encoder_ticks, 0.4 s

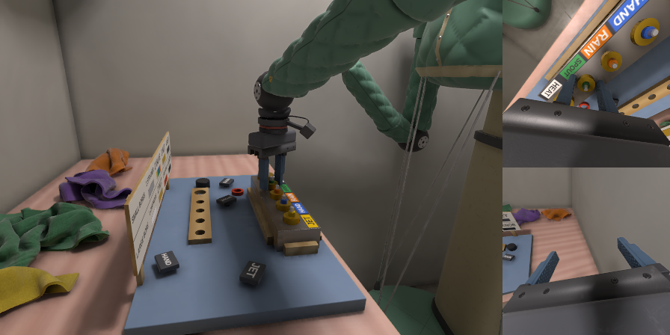R joints -6 8 -24 141 -26 -70 5, 595 -126 300, 93 -6 -37, 7 -94 34, 110. L joints 69 60 -102 115 65 -68 -160, 605 312 82, 0 0 -100, 66 75 0, 38. Torso joints 886. Camera 577 941 322, 11 -94 -31, -99 -12 1
1975,2142,1778,3649,1752,1255,2101,110,2830,2730,884,3358,2792,1277,227,38,886

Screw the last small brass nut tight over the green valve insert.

1975,2142,1778,3650,1753,1255,2101,110,2782,2735,944,3358,2785,1256,758,36,885
